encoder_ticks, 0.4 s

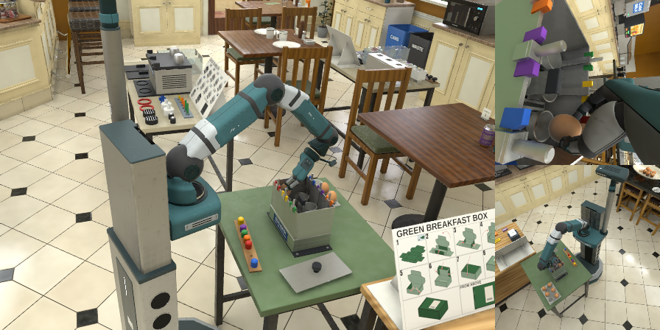R joints 3 50 84 94 132, 473 -10 165, -30 46 -84, -84 -54 0, 19, tips 15 23 125, 15 69 125, 6 45 63. Torso joints 677. Base. Camera -440 -996 1033, 51 69 -51, 82 -57 5
2087,2620,3007,3114,3555,19,15,23,125,15,69,125,6,45,63,677,0,0,2048

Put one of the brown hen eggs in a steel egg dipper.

2086,2667,2999,3070,3558,4,16,35,122,17,58,123,7,44,64,677,0,0,2048
